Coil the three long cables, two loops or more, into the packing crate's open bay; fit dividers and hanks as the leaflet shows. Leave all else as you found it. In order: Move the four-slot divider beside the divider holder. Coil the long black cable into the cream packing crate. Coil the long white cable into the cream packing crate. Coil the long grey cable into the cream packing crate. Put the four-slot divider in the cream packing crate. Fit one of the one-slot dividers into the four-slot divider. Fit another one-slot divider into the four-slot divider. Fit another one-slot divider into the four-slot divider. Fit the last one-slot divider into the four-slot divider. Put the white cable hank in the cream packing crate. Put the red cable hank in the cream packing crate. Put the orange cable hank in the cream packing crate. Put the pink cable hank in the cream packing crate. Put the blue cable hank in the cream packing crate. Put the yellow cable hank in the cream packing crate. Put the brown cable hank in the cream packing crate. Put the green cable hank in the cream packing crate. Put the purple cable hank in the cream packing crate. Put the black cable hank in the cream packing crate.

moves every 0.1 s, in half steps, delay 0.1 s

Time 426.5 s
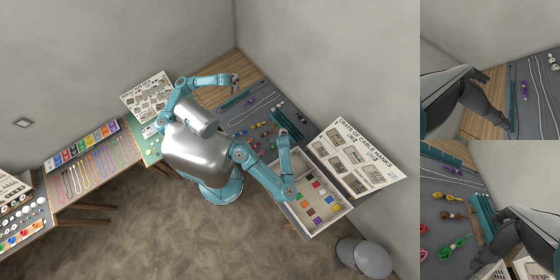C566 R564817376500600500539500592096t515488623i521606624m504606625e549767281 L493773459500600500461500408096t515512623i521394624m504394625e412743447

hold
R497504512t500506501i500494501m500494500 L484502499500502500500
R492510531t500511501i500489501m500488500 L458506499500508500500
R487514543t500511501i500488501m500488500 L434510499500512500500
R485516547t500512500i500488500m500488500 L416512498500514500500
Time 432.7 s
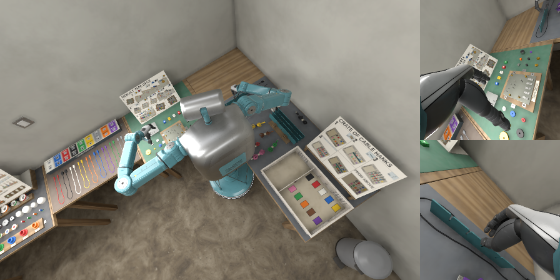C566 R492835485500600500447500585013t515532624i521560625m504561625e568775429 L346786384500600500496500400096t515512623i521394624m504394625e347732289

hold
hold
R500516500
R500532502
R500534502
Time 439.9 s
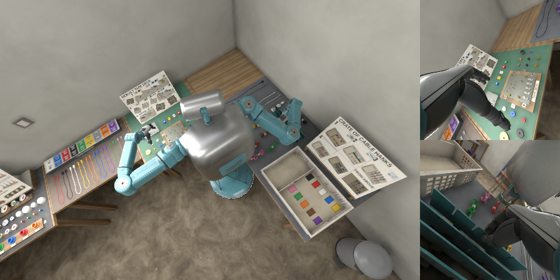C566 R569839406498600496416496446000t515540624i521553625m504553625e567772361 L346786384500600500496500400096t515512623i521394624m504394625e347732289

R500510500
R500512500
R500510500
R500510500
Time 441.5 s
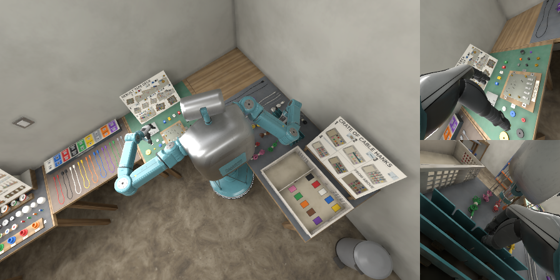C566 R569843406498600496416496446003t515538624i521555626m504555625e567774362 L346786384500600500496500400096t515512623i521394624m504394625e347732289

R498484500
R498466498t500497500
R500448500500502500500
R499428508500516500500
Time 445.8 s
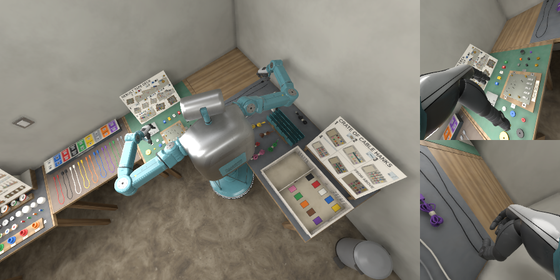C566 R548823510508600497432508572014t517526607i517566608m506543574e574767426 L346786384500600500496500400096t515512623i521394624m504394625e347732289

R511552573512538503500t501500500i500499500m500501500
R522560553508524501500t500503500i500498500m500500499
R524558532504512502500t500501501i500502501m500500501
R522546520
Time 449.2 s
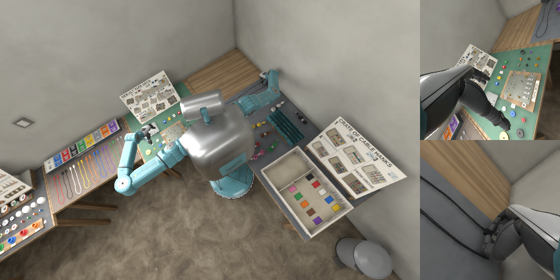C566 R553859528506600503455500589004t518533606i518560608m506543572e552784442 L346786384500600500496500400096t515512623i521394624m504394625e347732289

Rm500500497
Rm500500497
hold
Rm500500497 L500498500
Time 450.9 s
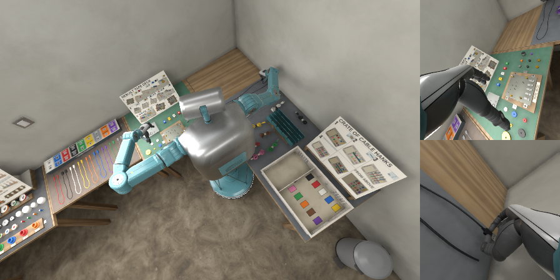C566 R553851528507600506454498589004t518533606i518559608m506544563e553783436 L346781384500600500496500400096t515512623i521394624m504394625e348719290

R427418511524490494500
R407420521528488494500
R397422524529486492500e483520493
R395422524529486492500
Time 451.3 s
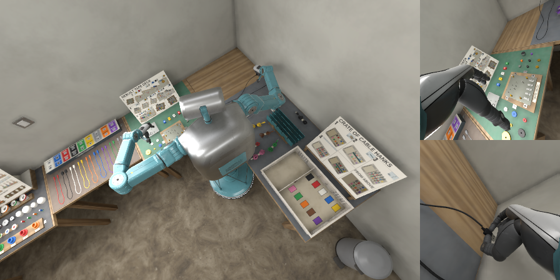C566 R538831531511596526446484583004t518533606i518559608m506544563e558783429 L346781384500600500496500400096t515512623i521394624m504394625e348719290

R396422526529488492500
R397424524530488494500
R397426524532486494500
R398424526531486492500
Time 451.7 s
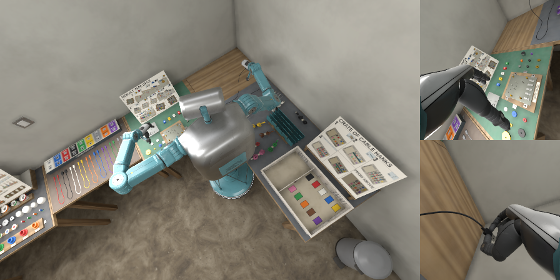C566 R516814536513587547438470572004t518533606i518559608m506544563e551788431 L346781384500600500496500400096t515512623i521394624m504394625e348719290

R398424526529488492500
R399424523529488492500
R399422521529488492500
R401420517529486492500
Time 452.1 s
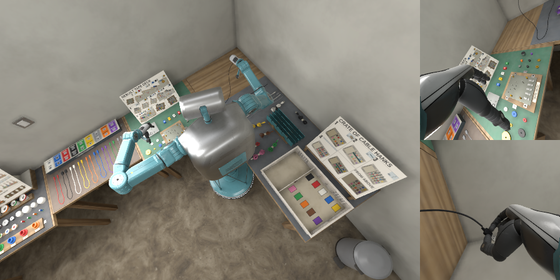C566 R494798542513574566430460558004t518533606i518559608m506544563e540791437 L346781384500600500496500400096t515512623i521394624m504394625e348719290

R404416509529486492500e442502528
R410410501529488492500
R417404490530488494500
R424400481530488494500
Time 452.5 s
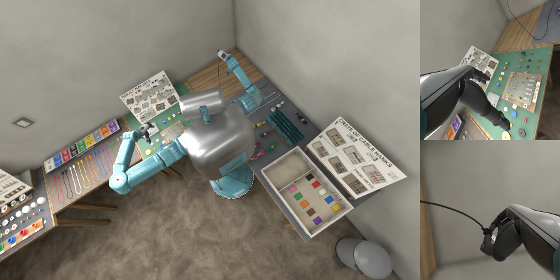C566 R474779545510557582422454542004t518533606i518559608m506544563e528791444 L346781384500600500496500400096t515512623i521394624m504394625e348719290

R432396473528488494500
R435394467527488492500
R439394462527488492500
R441394460527488492500
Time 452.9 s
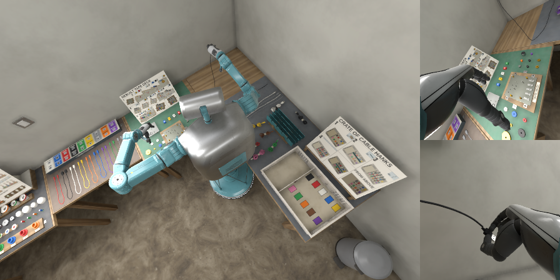C566 R458756540505538592417451525004t518533606i518559608m506544563e521788450 L346781384500600500496500400096t515512623i521394624m504394625e348719290

R441394460525488492500
R443394462526488494500
R447392460528488494500
R451390457527488492500t499504498i501494496m500501500
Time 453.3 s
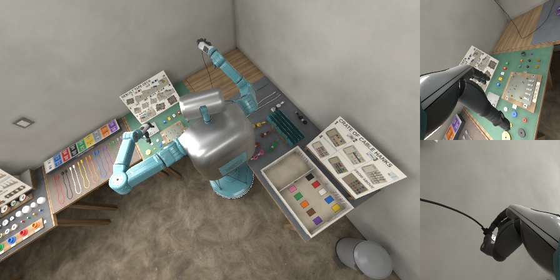C566 R447735533500522598413452510004t518533606i518559608m506544563e514781457 L346781384500600500496500400096t515512623i521394624m504394625e348719290

R456390453527488492500
R460390451529488492500
R466388448529488492500
R472388448529486492500
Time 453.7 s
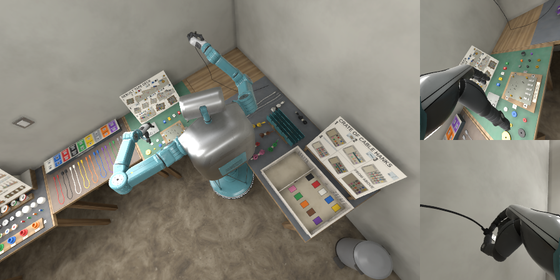C566 R436708522491499600410457491004t518533606i518559608m506545563e509770464 L346781384500600500496500400096t515512623i521394624m504394625e348719290

R478388447529486492500
R480388445529488492500
R482386445529488492500e485430519
R484388445529486492500e491424517
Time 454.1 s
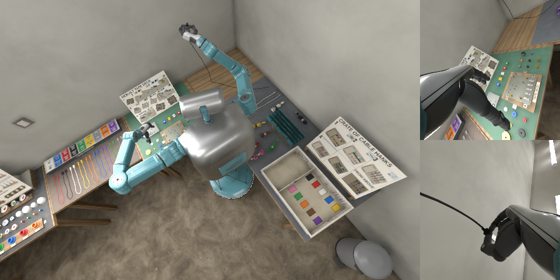C566 R430683510482478596409467475004t518533606i518559608m506545563e506755470 L346781384500600500496500400096t515512623i521394624m504394625e348719290

R488388443529486492500
R494386442529486492500
R498386442529486492500
R502386442529486492500
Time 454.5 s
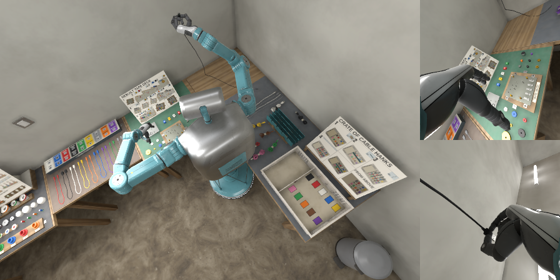C566 R427658498471460587410479461004t518533606i518559608m506545563e505737472 L346781384500600500496500400096t515512623i521394624m504394625e348719290

R508388441529488492500
R512388441531488492500
R515390437531486492500
R519392434529486492500
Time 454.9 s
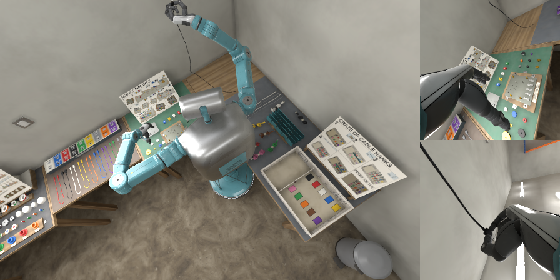C566 R428633485461444573414495450004t518533606i518559608m506545563e507718471 L346781384500600500496500400096t515512623i521394624m504394625e348719290

R525394432527488492500
R529396428527488492500
R533400425529488492500
R536404423529488492500
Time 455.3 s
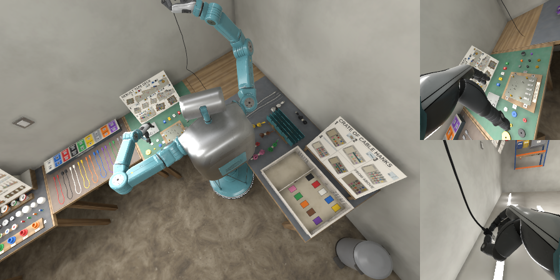C566 R433610470452433556419511443004t518533606i518559608m506545563e509700464 L346781384500600500496500400096t515512623i521394624m504394625e348719290

R540408421527488492500
R542410421528488494500
R539418427526490494500
R532430438522492494500
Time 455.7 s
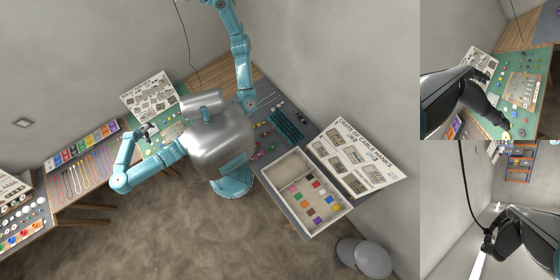C566 R440592455444427539424526440004t518533606i518559608m506545563e505684453 L346781384500600500496500400096t515512623i521394624m504394625e348719290

R523450456516494497500
R516470473510496499500
R507486489
hold
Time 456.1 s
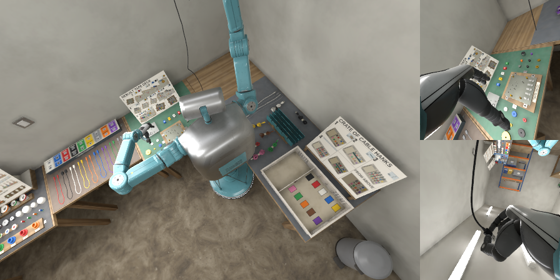C566 R446579441440424524429537440004t518533606i518559608m506545563e504673440 L346781384500600500496500400096t515512623i521394624m504394625e348719289

hold
hold
hold
hold
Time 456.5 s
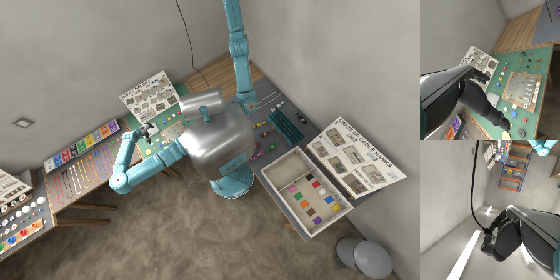C566 R446578441440424524429537440004t518533606i518559608m506545563e504673440 L346781384500600500496500400096t515512623i521394624m504394625e348719290

hold
hold
hold
hold
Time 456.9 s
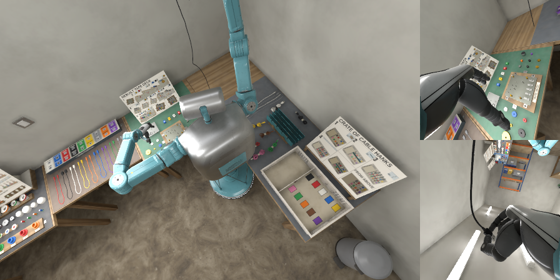C566 R446578441440424524429537440004t518533606i518559608m506545563e504673440 L346781384500600500496500400096t515512623i521394624m504394625e348719290

hold
hold
hold
hold
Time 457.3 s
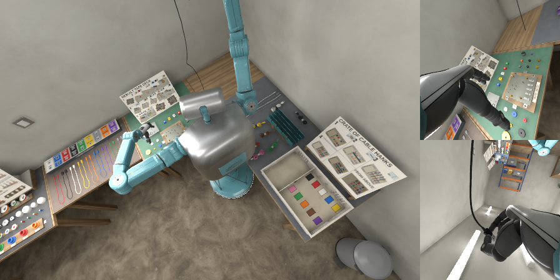C566 R446578441440424524429537440004t518533606i518559608m506545563e504673440 L346781384500600500496500400096t515512623i521394624m504394625e348719290

B500500498
B499500493
B497499487
B496499481
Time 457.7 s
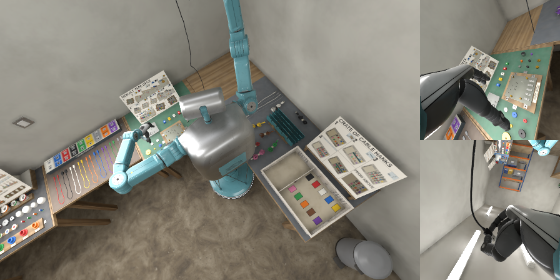C566 R447578441440424524429537440004t518533606i518559608m506545563e504673439 L346781384500600500495500400096t515512623i521394624m504394625e347719290

B495499475
B494498469
R500500500500500498500 B493498463
B492498458
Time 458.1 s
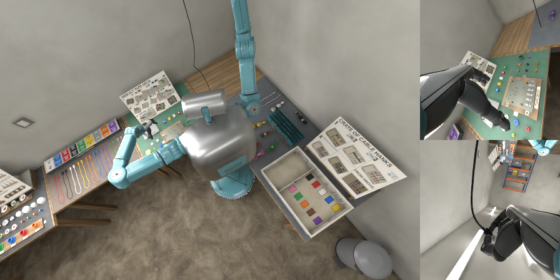C566 R455578441442424529424537446004t518533606i518559608m506545563e512673435 L350781392500600500488500401096t515512623i521394624m504394625e345719298

B491498452
B489497447
B488497443
B488497439
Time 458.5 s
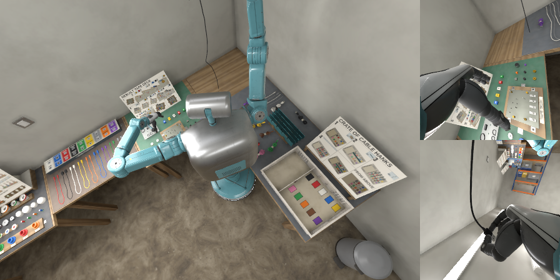C566 R471578438446424537418538458004t518533606i518559608m506545563e526672423 L359781405500600500473500404096t515512623i521394624m504394625e340719313

B487497434
B487497430
B486497427
B485497425
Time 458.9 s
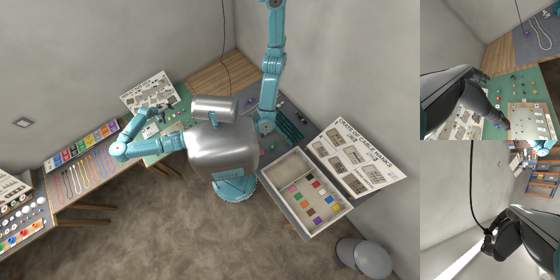C566 R491578431455424547411538475004t518533606i518559608m506545563e542672405 L376781421500600500455500411096t515512623i521394624m504394625e338719334

B484496422
B484496420
B484497418
B484497417
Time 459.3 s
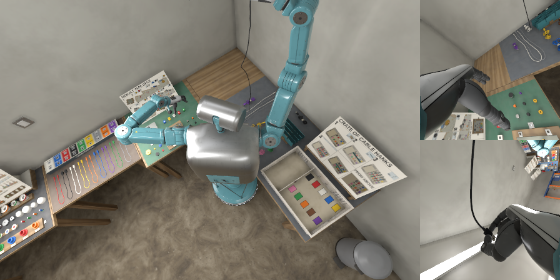C566 R513578417467424556407538497004t518533606i518559608m506545563e557672380 L399781435500600500435500424096t515512623i521394624m504394625e342719360

B484496417
B484496417
B483497416
B483497417
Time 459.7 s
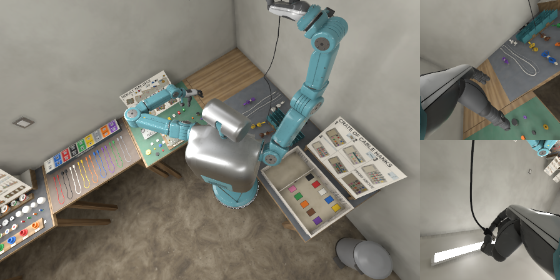C566 R530578400480424562409538518004t518533606i518559608m506545563e565672351 L422781443500600500419500441096t515512623i521394624m504394625e352719385

B484496418
B485496420
R502500502 B485497422
B485497424
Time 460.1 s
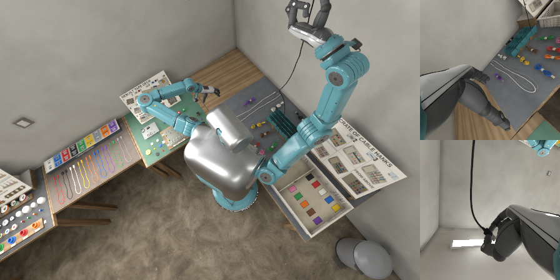C566 R545578373499424565418538543004t518533606i518559608m506545563e565672320 L454781445500600500406500466096t515512623i521394624m504394625e368719407

B485497427
B486497431
B487497434
B488497438
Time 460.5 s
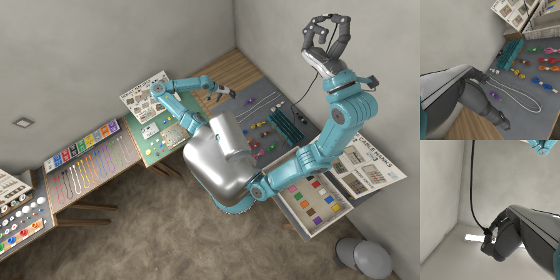C566 R551578353512424564428538558004t518533606i518559608m506545563e559672293 L476781441500600500401500485096t515512623i521394624m504394625e386719423

B489497442
B490497447
B491497452
B492498458
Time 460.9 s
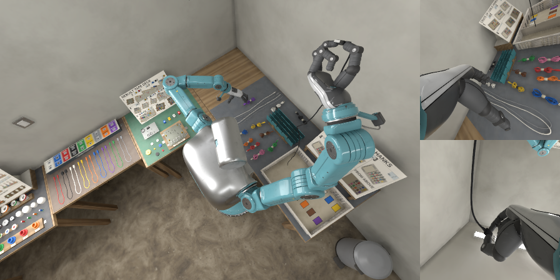C566 R553578333524424561440538571004t518533606i518559608m506545563e550672274 L496781434500600500400500504096t515512623i521394624m504394625e403719432

B493498463
B494499469
B495499474
B496499480
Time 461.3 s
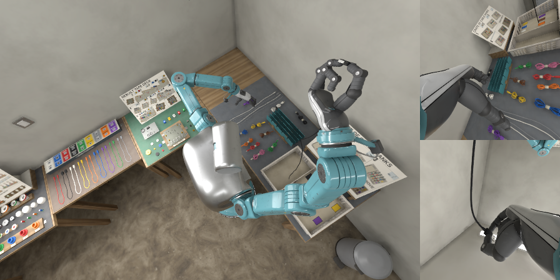C566 R552578318532424557450538578004t518533606i518559608m506545563e542672262 L509781426500600500402500518096t515512623i521394624m504394625e415719436

B497499486
B498499493
Rt500503499
hold
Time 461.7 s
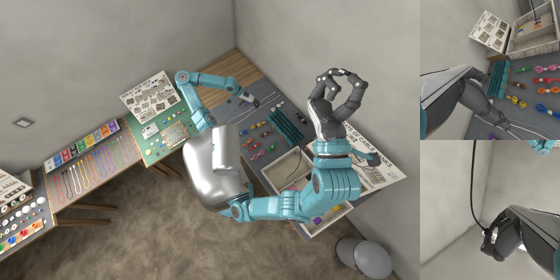C566 R551578313534424555454538580004t518533606i518559608m506545563e539672257 L513781423500600500402500522096t515512623i521394624m504394625e420719438

hold
hold
hold
hold
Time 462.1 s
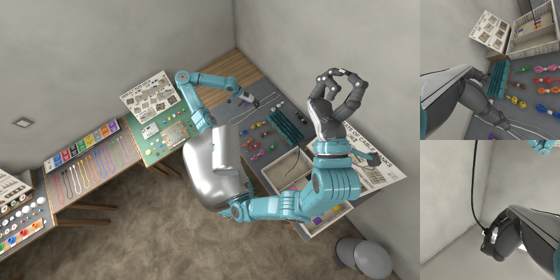C566 R551578313534424555454538580004t518533607i518559608m506545563e539672257 L513781423500600500402500522096t515512623i521394624m504394625e420719437

hold
hold
hold
hold
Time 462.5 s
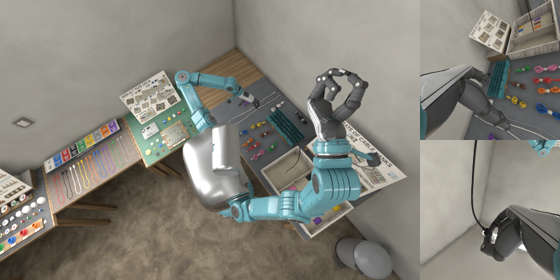C566 R551578313534424555454538580004t518533607i518559608m506545563e539672257 L513781423500600500402500522096t515512623i521394624m504394625e420719437

hold
hold
hold
hold
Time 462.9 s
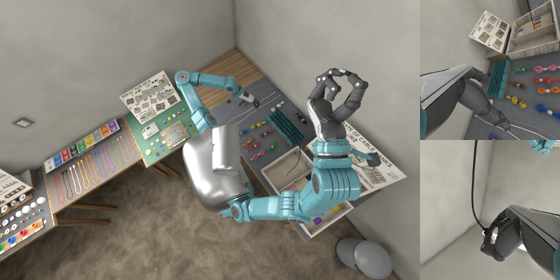C566 R551578313534424555454538580004t518533607i518559607m506545563e539672257 L513781423500600500402500522096t515512623i521394624m504394625e420719437

hold
hold
R500520498490506495500
R500540494477512490500
R501550492473514488500
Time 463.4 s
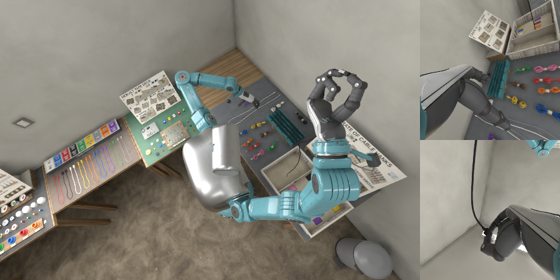C566 R551579313534425557456541580004t518533607i518559607m506545563e539673257 L513781423500600500402500522096t515512623i521394624m504394625e420719437

R494548494473512490500
R465544517475510492500
R437538541475508492500
R430538561477506494500
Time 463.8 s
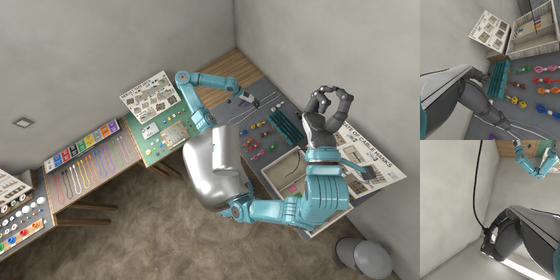C566 R549590314534434567466558574004t518533607i518559607m506545563e541674253 L513781423500600500402500522096t515512623i521394624m504394625e420719437

R441540571479506493500
R461542575481506493500e490492523
R476542578481504493500
R490544577483504493500
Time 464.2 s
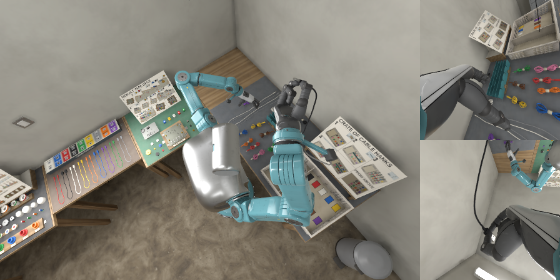C566 R536599328534443575474570566004t518533607i518559607m506545563e539672257 L513781423500600500402500522096t515512623i521394624m504394625e420719437

R499546574485504493500
R513548567486504495500
R523548563486504495500
R528550556488502495500
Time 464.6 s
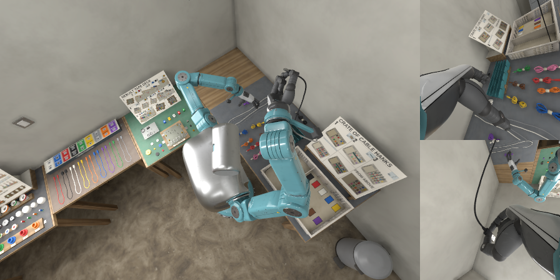C566 R536609344535450580479579558005t518533607i518559607m506545563e539673264 L513781423500600500402500522096t515512623i521394624m504394625e420719437

R534552550490502497500
R539552541490502497500
R543552535490502499500
R546552529490500501500e526524502
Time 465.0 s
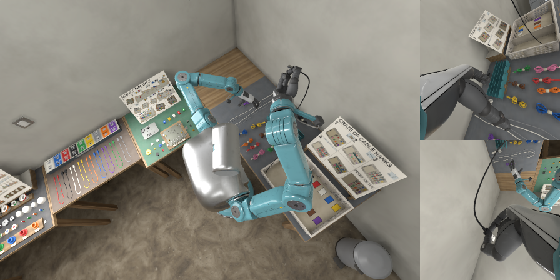C566 R541618354535455582482583553005t518533607i518559607m506545563e544677268 L513781423500600500402500522096t515512623i521394624m504394625e420719437

R550554522490500501500
R555554514490500503500
R557554508490500505500
R560554502490500507500
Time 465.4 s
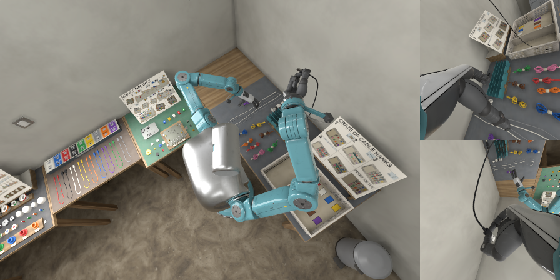C566 R553631360535462586482587546005t518533607i518559607m506545563e550683269 L513781423500600500402500522096t515512623i521394624m504394625e420719437

R562552493491498509500
R565552483491498513500
R564552473491498515500
R563552463491498515500
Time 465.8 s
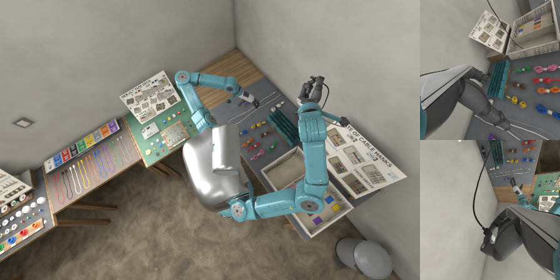C566 R564642360536469588477589541005t518533607i518559607m506545563e557690267 L513781423500600500402500522096t515512623i521394624m504394625e420719437

R559554454491496517500
R554556444489496519500e521532456
R549556436488498521500
R539556429488500525500
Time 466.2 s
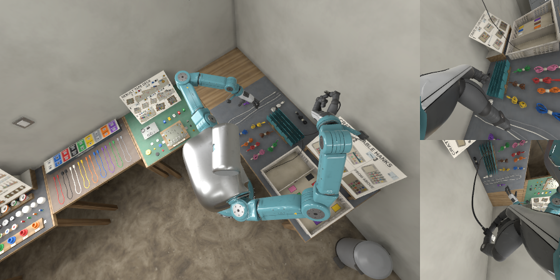C566 R579655350537481591464587533005t518533607i518559607m506545563e563699260 L513781423500600500402500522096t515512623i521394624m504394625e420719437

R528558424488500527500
R518558422486500527500
R508556421484502529500
R496554424484504531500
